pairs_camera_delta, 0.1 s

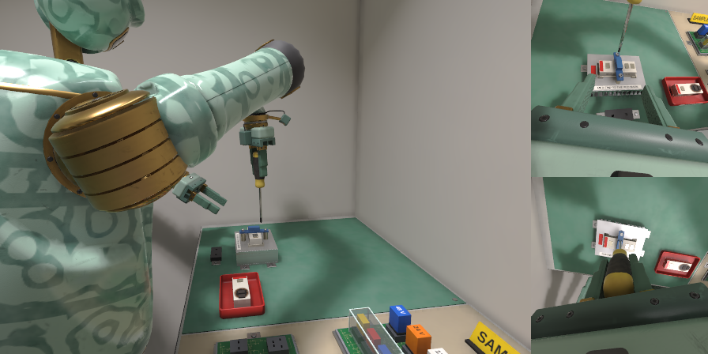R -16 -16 867, 8 97 22, 51 16 -85, 29. L -133 79 894, 84 55 0, -12 19 -97, 70. Base. Camera 388, -3 -98 -19

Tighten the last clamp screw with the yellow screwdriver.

R: position x=-11 y=+0 z=-1 rotation rx=-0.8 ry=-27.5 rz=-5.4 grip=-29 | L: position x=+0 y=+0 z=+0 | base forward=+0 left=+0 turn_left=+0.0
